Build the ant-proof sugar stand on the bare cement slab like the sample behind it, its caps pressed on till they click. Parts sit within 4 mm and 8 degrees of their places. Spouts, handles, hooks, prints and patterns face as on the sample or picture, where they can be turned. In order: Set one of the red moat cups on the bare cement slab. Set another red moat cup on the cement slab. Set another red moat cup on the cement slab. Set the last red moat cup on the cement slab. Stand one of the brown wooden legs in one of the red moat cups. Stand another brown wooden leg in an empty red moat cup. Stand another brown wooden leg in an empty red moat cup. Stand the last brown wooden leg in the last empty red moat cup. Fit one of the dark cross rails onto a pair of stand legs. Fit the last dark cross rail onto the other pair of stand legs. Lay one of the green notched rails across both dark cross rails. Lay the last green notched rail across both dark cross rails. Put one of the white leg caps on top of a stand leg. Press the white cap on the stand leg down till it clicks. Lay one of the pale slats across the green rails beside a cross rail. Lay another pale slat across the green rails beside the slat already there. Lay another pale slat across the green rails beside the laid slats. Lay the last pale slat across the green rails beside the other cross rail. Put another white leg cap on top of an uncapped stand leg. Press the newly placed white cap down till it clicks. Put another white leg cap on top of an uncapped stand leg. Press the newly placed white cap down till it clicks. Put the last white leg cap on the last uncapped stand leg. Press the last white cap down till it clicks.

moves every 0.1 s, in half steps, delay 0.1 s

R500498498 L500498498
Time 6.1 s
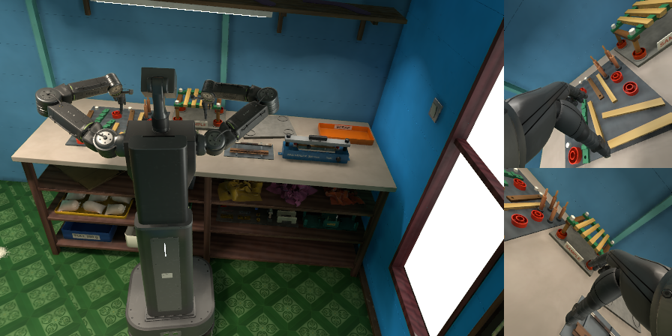C536 R456734685500600500487500599081t513490603i518589604m503590605r489590602l476588586e529685630 L352735686500600500513500401081t513510603i518411604m503410605r489410602l476412586e304690605

R500492498 L500492498
R500480498e498482502 L500480498e502482502
R500462498e500466502 L500462498e502466502
R500452498e500452502 L500452498e500452502
R500456496e500452502 L500456496e500454502
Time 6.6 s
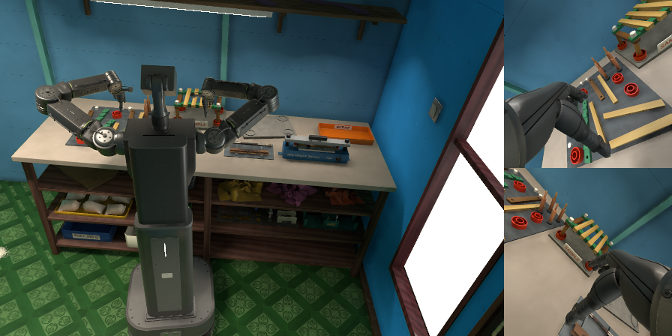C536 R456729685500600500487500599081t513490603i518589604m503590605r489590602l476588586e529680630 L352729686500600500513500401081t513510603i518411604m503410605r489410602l476412586e304686605

R500470496e500466502 L500470496e500468502
hold
hold
hold
hold
hold
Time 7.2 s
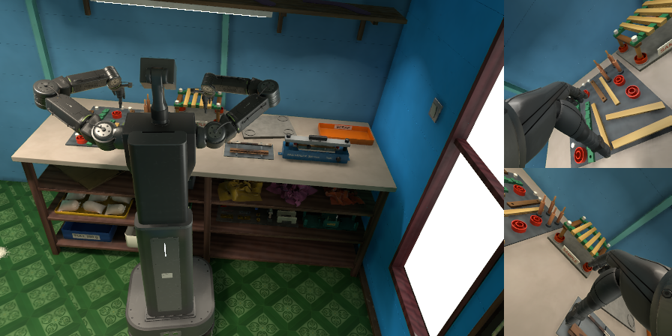C536 R456725685500600500487500599081t513490603i518589604m503590605r489590602l476588586e529676630 L352726685500600500513500401081t513510603i518411604m503410605r489410602l476412586e304682605

E504500
E521502
E550505
E585508
E615510
E634512
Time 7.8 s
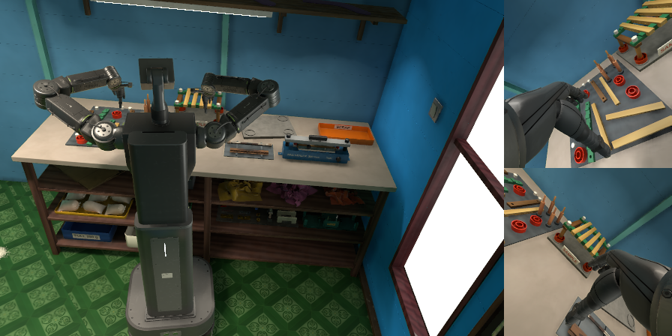C536 R456725685500600500487500599081t513490603i518589604m503590605r489590602l476588586e529676630 L352726685500600500513500401081t513510603i518411604m503410605r489410602l476412586e304682605

L501498498 E641513
E633512
E613510
E581508
hold
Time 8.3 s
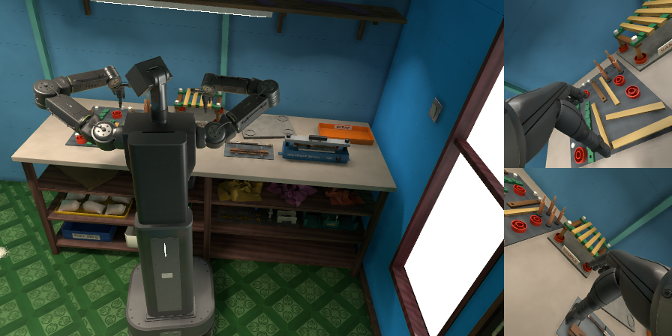C536 R456725685500600500487500599081t513490603i518589604m503590605r489590602l476588586e529676630 L352726685500600500513500401081t513510603i518411604m503410605r489410602l476412586e304682605

hold
hold
hold
hold
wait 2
R513498498 L486510498500498500500t500496501i500504501m500504500r500505500l500503502
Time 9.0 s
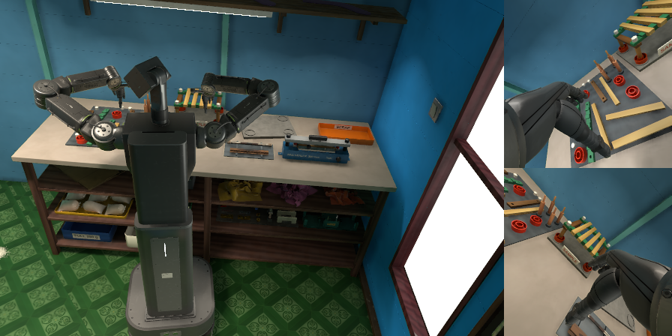C536 R456725685500600500487500599081t513490603i518589604m503590605r489590602l476588586e529676630 L352726686500600500513500401081t513510603i518411604m503410605r489410602l476412586e304682605

R525500496 L470524499500494500500t500490501i500510501m500510500r500510500l500507504
R533500494 L451540500500490500500t500496501i500504501m500501500r500506500l500504502
R536500495 L437552501500486500500t500481503i500509502m500506501r500506500l500505502
R536498495 L419566503500480500500t500497500i500502500m500503500
R536498495 L405576504501476502500r500504500l500502501
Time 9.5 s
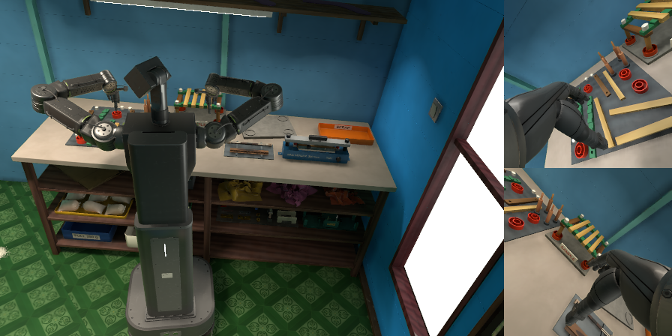C536 R462725684500600500487500599081t513490603i518589604m503590605r489590602l476588586e532678627 L343733686500600500519500402067t513498606i518420606m503417606r490419602l477420590e301685603

R536498495 L394584505501472502500m500504499e481538476
R536500495 L392586504501472502500t500501500m500501500e485534479
R536500495 L391588502500470500500t500482500i500509501m500506500e488530481
R536500495 L391588502501470502500t500499500i500501500m500501500
R536498495 L392586504501470502500t500492500i500504500m500503500
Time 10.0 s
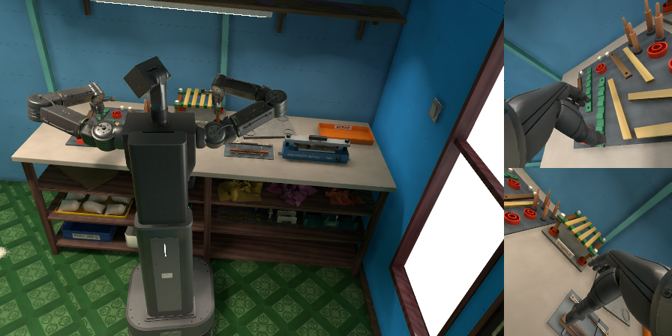C536 R469726684500600500487500599081t513490603i518589604m503590605r489590602l476588586e537683622 L321751687500600499538499408056t513492606i518425606m503423605r490422602l477421590e298693598

R536498495 L392586504501470502500t500509499i500497499m500498500
R536498495 L394586505503472501500m500499500
R536500495 L401584504503474501500
R538500494 L416574503501480502500e506520521
R538500494 L437564501501486502500
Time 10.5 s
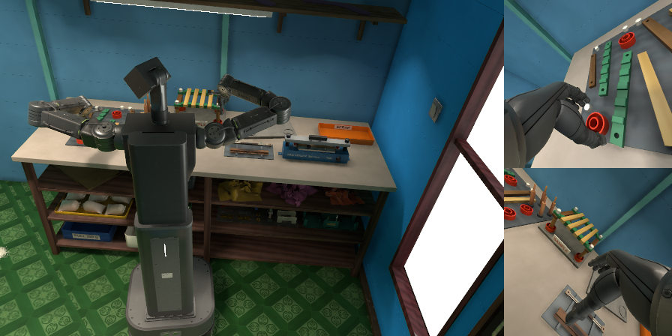C536 R477725683500600500487500599081t513490603i518589604m503590605r489590602l476588586e542689615 L297771688500600500557500418063t513498605i518423605m503423605r490422602l477421590e297701599

R538498494 L462548501501492502500
R536500495 L479536499
L491520500
R512500496 L497510499
hold
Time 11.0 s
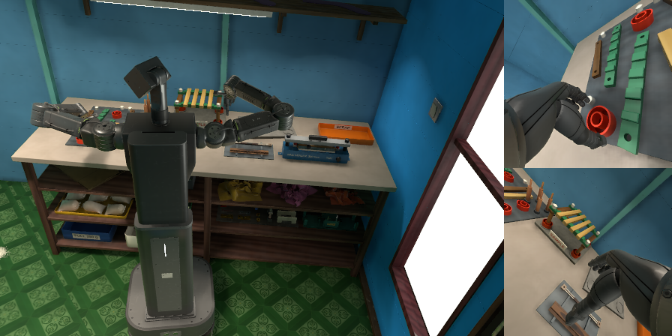C536 R483726683500600500487500599081t513490603i518589604m503590605r489590602l476588586e544692611 L292779689500600500560500420063t513499605i518423605m503423605r490422602l477421590e298703601

R501498497
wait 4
R503498496 L501496497
hold
hold
R501498497 L501498497
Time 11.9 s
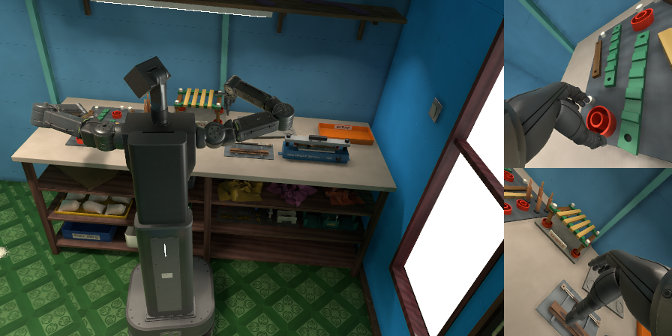C536 R484725682500600500487500599081t513490603i518589604m503590605r489590602l476588586e545693611 L291779689500600500560500420063t513499605i518423605m503423605r490422602l477421590e298703601

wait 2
L500516500500498500500
Re497498504 L500534500e505524511
L500542500
L499536498
hold
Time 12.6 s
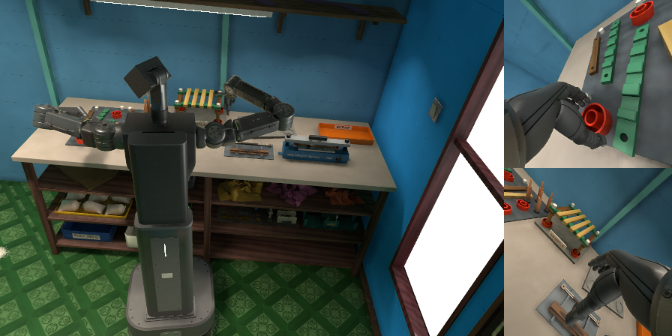C536 R484725682500600500487500599081t513490603i518589604m503590605r489590602l476588586e545693611 L291785689500600500561500421063t513499605i518423605m503423605r490422602l477421590e299707603

L501508497502500499500
hold
hold
hold
L502500499t500496500i500505500m500505500r500505500l500505501
L502502499
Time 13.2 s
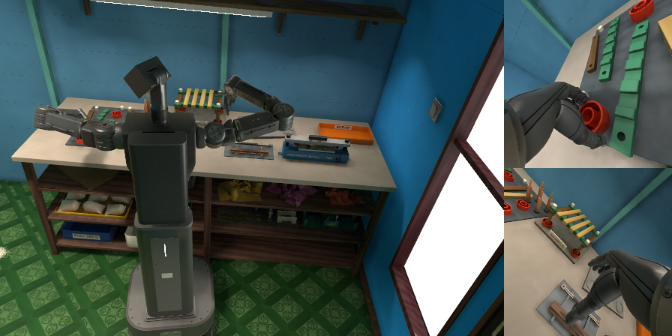C536 R484725682500600500487500599081t513490603i518589604m503590605r489590602l476588586e545693611 L291786689500600500561500421062t513498605i518424605m503423605r490423602l477422591e299708603

Lt500496500i500505500m500505500r500505500
L499500498t500496500i500505500m500505500r500505500l500506500
Lt500496500i500505500m500505500r500505500l500506500
Lt500496500i500505500m500505500r500505500l500506500
L501498497t500499500i500501500m500500499r500505500
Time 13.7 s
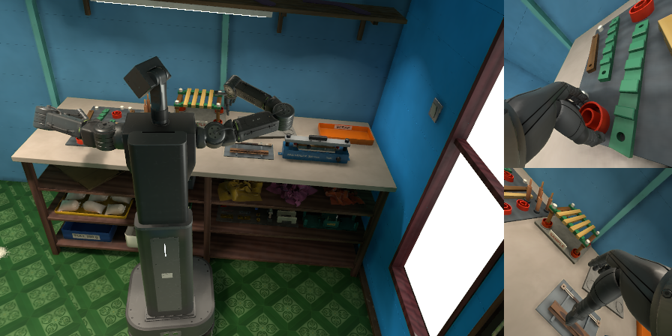C536 R484725682500600500487500599081t513490603i518589604m503590605r489590602l476588586e545693611 L291787689500600500561500421051t513494605i518430605m504430605r490430602l477431591e299708603

L501494497t500494500i500502500m500501500r500504500
L501480497t500488500i500504500
L502458499t500487499i500505500m500503500
L502434499t500488499i500507499m500505499r500501500
L501414497r500502500l500501500
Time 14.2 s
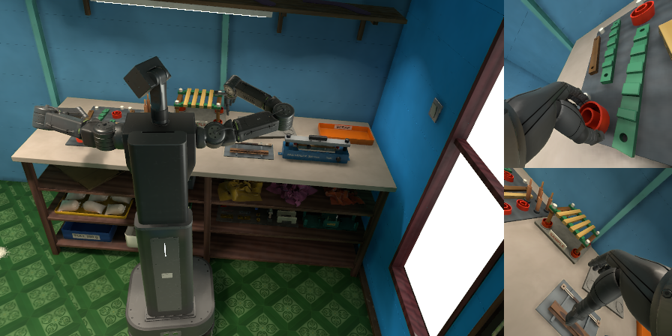C536 R484725682500600500487500599081t513490603i518589604m503590605r489590602l476588586e545693611 L291783689500600501561500421050t513492605i518430606m503429605r490434602l477433591e298707602

L501390497i499508499m500506499
L499372498t501488499e493462477
L502368499e495460482
L501372497e498460487
L501386497e500466491
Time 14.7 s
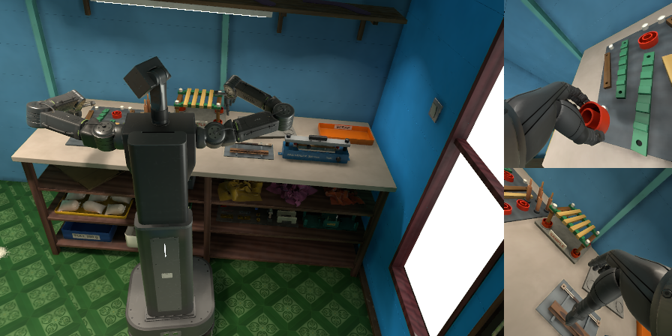C536 R484725682500600500487500599081t513490603i518589604m503590605r489590602l476588586e545693611 L291759689500600501561501421049t513492605i517431605m503430605r490436602l477434591e296700596

L501402497e501474493
L501436497
hold
hold
hold
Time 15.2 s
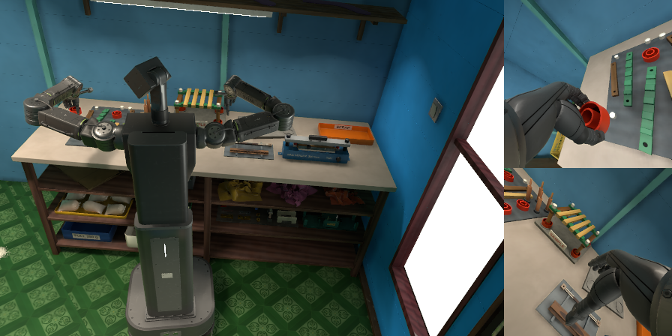C536 R484725682500600500487500599081t513490603i518589604m503590605r489590602l476588586e545693611 L291743689500600500561500421049t513492605i517431605m503430605r490436602l477434591e296695594

L502498499
Lt499488499i500507500m500504500r500502500
B501498498
B503491490
B506481480
B509471469
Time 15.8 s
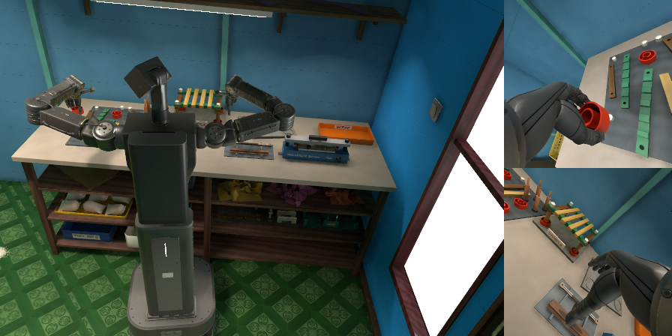C536 R487725682501600500489500599081t513490603i518589604m503590605r489590602l476588586e547693610 L295744692501600501559500420049t513492605i518431605m503430606r489436602l477434591e298695597

L512494500498500501500 B511463460
B513455451
B515447444
B517442438
B517438433
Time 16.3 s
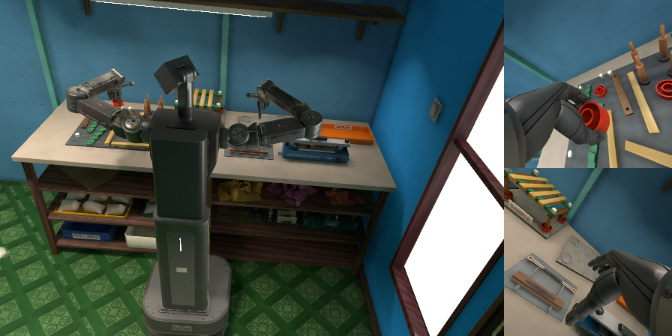C536 R531725678500600500507500600081t513490603i518589604m503590605r489590602l476588586e574693598 L344743722501600500545499410049t513492605i518431605m503430606r489436602l477434591e326695624

B518435430
B518434429
L501496496 B518435430
B517437432
B516441436
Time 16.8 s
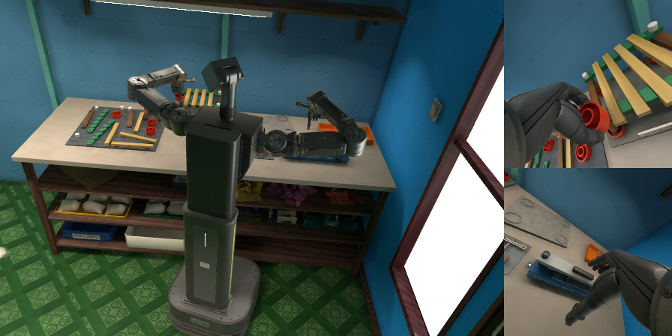C536 R593725658500600500533500595081t513490603i518589604m503590605r489590602l476588586e612693570 L423743749500600500520500402049t513492605i518431605m503430606r489436602l477434591e380695659

B515446442
B514452449
B512460457
B510469466
B507478476
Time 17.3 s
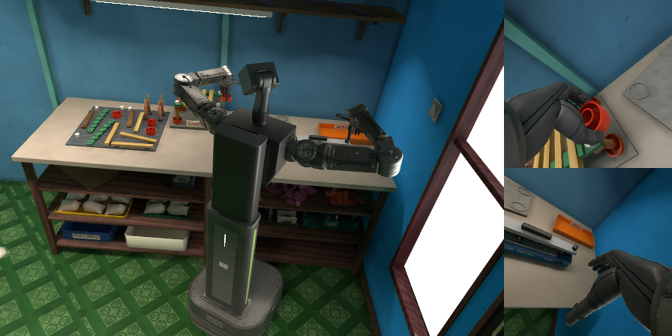C536 R634726632499600500551500586081t513490603i518589604m503590605r489590602l476588586e637693540 L486743754500600500500500400049t513492605i518431605m503430606r489436602l477434591e428695676

L491502500501500498500 B504488487
hold
L494500499
hold
hold
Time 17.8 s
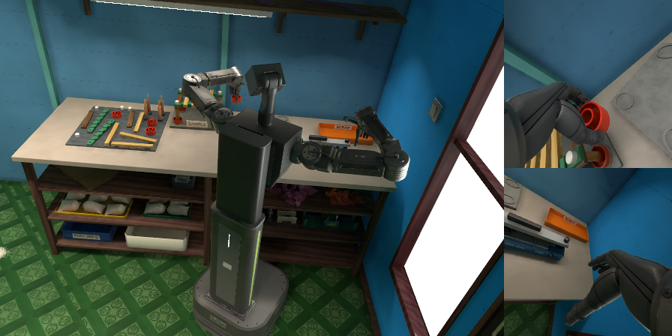C536 R640725627500600500553500585081t513490603i518589604m503590605r489590602l476588586e642693533 L495743754501600500497500400049t513492605i518431605m503430606r489436602l477434591e439695678

hold
hold
hold
hold
L507518509
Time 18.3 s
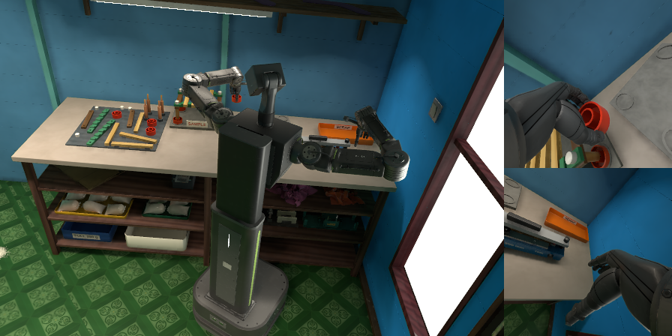C536 R640725627500600500553500585081t513490603i518589604m503590605r489590602l476588586e642693533 L496743754500600500497500400049t513492605i518431605m503430606r489436602l477434591e439695678

L517536521
L530558532
L536572542
L543586551
L547598557502502501500
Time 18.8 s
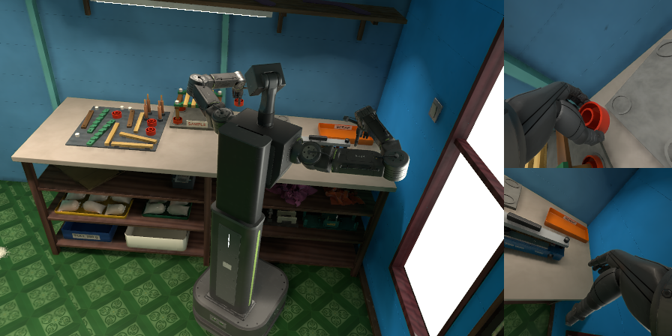C536 R640725627500600500553500585081t513490603i518589604m503590605r489590602l476588586e642693533 L502755762500600499497499400049t513492605i518431605m503430606r489436602l477434591e449698684

L549604558e603542540
L548604556
L539590545
L530574532
L518554519
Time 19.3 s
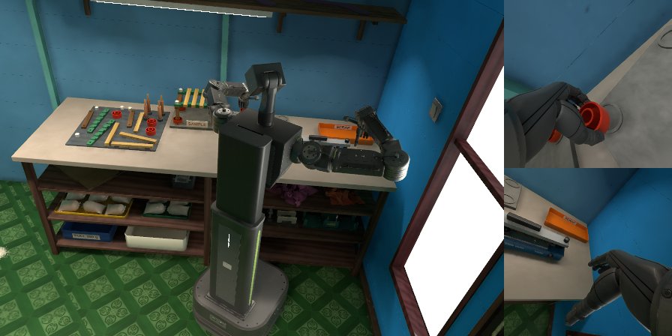C536 R640725627500600500553500585081t513490603i518589604m503590605r489590602l476588586e642693533 L510774772500600499496499400049t513492605i518431605m503430606r489436602l477434591e466706690

L509538510
L503522503
hold
hold
hold
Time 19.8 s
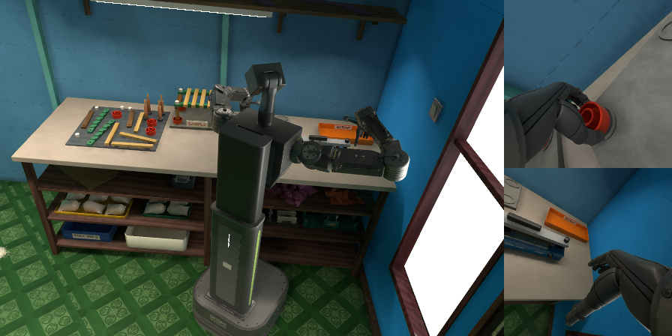C536 R640725627500600500553500585081t513490603i518589604m503590605r489590602l476588586e642693533 L512781774500600500496500400049t513492605i518431605m503430606r489436602l477434591e473712691

hold
L501502498
L502506501502502501500
L502512501
L501512498
L499512497t499488499m501505499r500501500
L499508497
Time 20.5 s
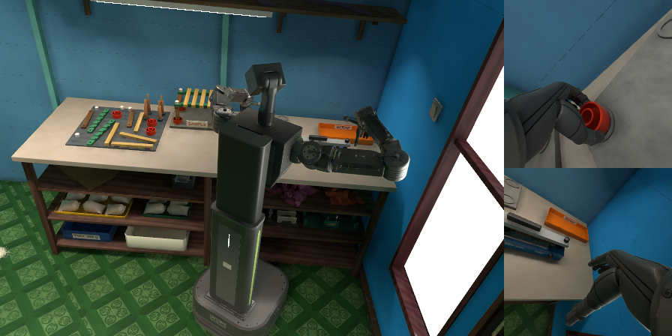C536 R640725627500600500553500585081t513490603i518589604m503590605r489590602l476588586e642693533 L513783775500600501495501400049t513492605i518431605m503430606r489436602l477434591e474713691

hold
hold
hold
L499500497t500494500i500503500m500502500r500501500
Lt501500500i499500500m500501500r500501500
Lt500501500i500499500m500499500r500499500l500499500
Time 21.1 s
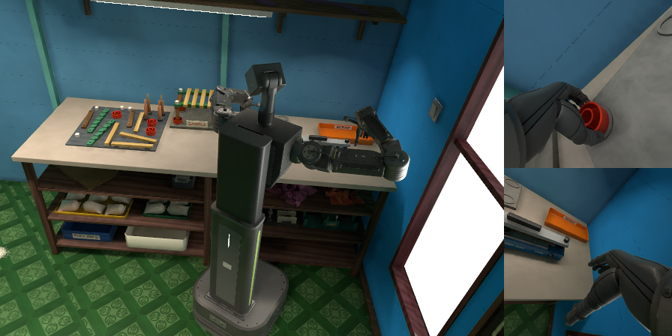C536 R640725627500600500553500585081t513490603i518589604m503590605r489590602l476588586e642693533 L513784775500600501495501400050t512493604i518431605m504430605r489436602l477434591e474714691

L499498497t500501500i500498500m500498500r500498500l500498500
L499492497t500502500i500497500m500497500r500497500l500497500
L499484497t500502500i500497500m500497500r500496500l500496500
L495470496t500505500i500493500m500494500r500489500l500491499
L491456496t500504500r500488500l500490499
L477440492500496500500i500496500
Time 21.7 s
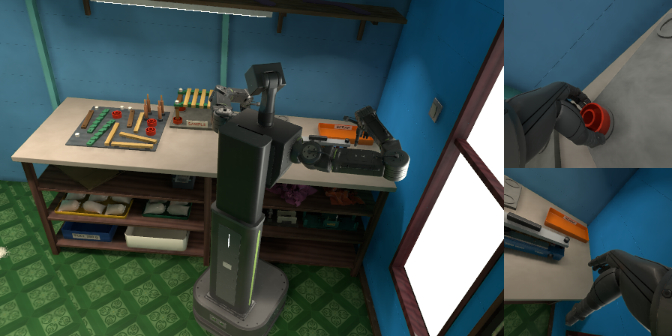C536 R640725627500600500553500585081t513490603i518589604m503590605r489590602l476588586e642693533 L513781775499600501495501400060t512498604i518425606m504425606r489428603l476427591e472712691

L461426490500494500500e450452494
L437414484502490501500e429448487
L417404479502488501500e416444479
L406400476502486501500
L400398474502484501500
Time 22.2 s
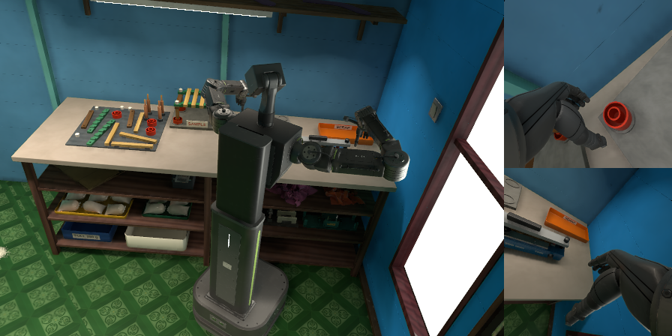C536 R640725627500600500553500585081t513490603i518589604m503590605r489590602l476588586e642693533 L502765772499600502501502400065t512500604i518422606m504422606r489422603l476421590e457701687

L396404474502484501500
L390414472502482501500
L379440472504478502500
L369466469504476502500
L362486466504474502500
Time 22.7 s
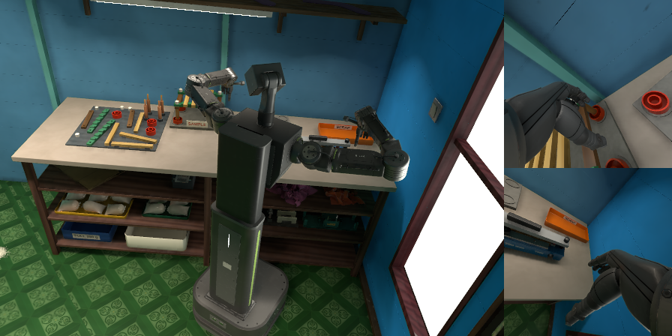C536 R640725627500600500553500585081t513490603i518589604m503590605r489590602l476588586e642693533 L481748768498600504512504401065t512500604i518422606m504422606r489422603l476421590e442697680

L360494466504472502500
L358496465506472502500
L359496467505472504500
L359498467505472504500
L360498466505472504500
